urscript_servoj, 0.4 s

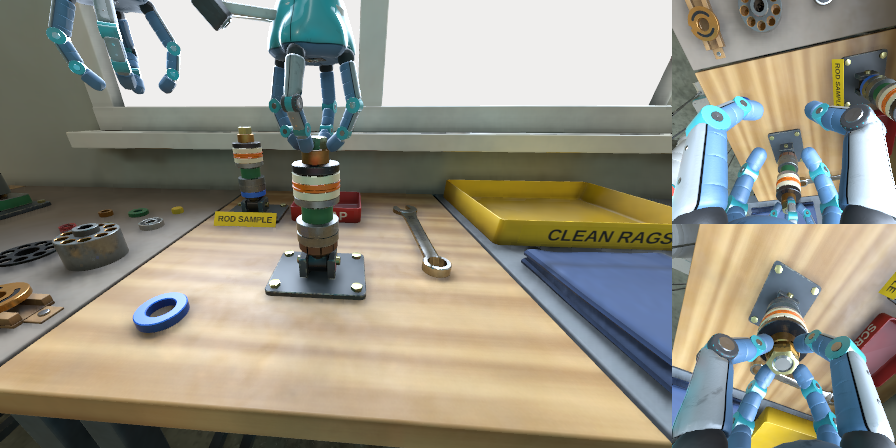R joints 115 22 -93 74 117 -79 90, 461 28 185, 0 0 -100, 94 -33 0, 29, tips 0 -22 123, 21 0 123, 0 21 123, -21 0 123. L joints 103 61 -81 85 -71 95 76, 511 256 249, -1 0 -100, 87 50 -1, 53, tips 0 33 123, 33 0 123, 0 -33 123, -33 0 123. Torso joints 385. Base. Camera 170 1 211, 91 1 -41, 1 -100 0
servoj([2.0086, 0.3844, -1.6172, 1.2944, 2.0499, -1.3776, 1.5670]) # right
rq_move(196) # right
set_thumb([0.000, -0.022, 0.123]) # right
set_index([0.021, 0.000, 0.123]) # right
set_middle([0.000, 0.021, 0.123]) # right
set_ring([-0.021, 0.000, 0.123]) # right
servoj([1.8000, 1.0597, -1.4068, 1.4829, -1.2372, 1.6655, 1.3318]) # left
rq_move(149) # left
set_thumb([0.000, 0.033, 0.123]) # left
set_index([0.033, 0.000, 0.123]) # left
set_middle([0.000, -0.033, 0.123]) # left
set_ring([-0.033, 0.000, 0.123]) # left
set_torso([0.385])
set_base([0.000, 0.000, 0.0000])

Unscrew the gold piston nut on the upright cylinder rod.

servoj([2.0082, 0.3841, -1.6173, 1.2936, 2.0500, -1.3778, 1.5663]) # right
rq_move(240) # right
set_thumb([0.000, -0.018, 0.123]) # right
set_index([0.018, 0.000, 0.123]) # right
set_middle([0.000, 0.013, 0.123]) # right
set_ring([-0.018, 0.000, 0.123]) # right
servoj([1.7996, 1.0586, -1.4071, 1.4814, -1.2376, 1.6654, 1.3313]) # left
rq_move(147) # left
set_base([0.000, 0.000, 0.0001])
